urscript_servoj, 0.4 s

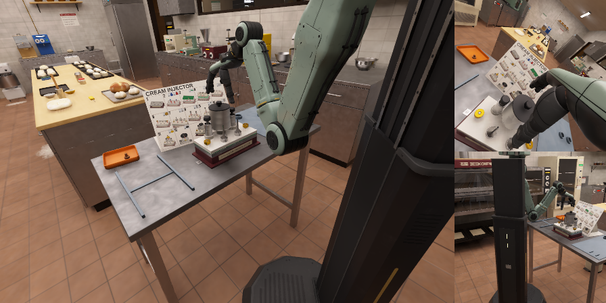R joints 58 11 134 12 -103 -10, 387 -373 274, 8 -7 -99, 75 -65 11, 115, tips 19 -13 147, 31 125 149, 8 126 150, -13 49 80. Torso joints 747. Base. Camera 211 472 535, 16 -83 -53, -99 -15 -6
servoj([1.0116, 0.1955, 2.3359, 0.2104, -1.7919, -0.1770])
rq_move(0)
set_thumb([0.019, -0.013, 0.147])
set_index([0.031, 0.125, 0.149])
set_middle([0.008, 0.126, 0.150])
set_ring([-0.013, 0.049, 0.080])
set_torso([0.747])
set_base([0.000, 0.000, 0.0000])

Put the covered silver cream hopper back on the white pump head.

servoj([1.0629, 0.2657, 2.4191, 0.2412, -1.9528, -0.1621])
set_ring([-0.013, 0.049, 0.079])
set_base([0.000, 0.000, 0.0002])
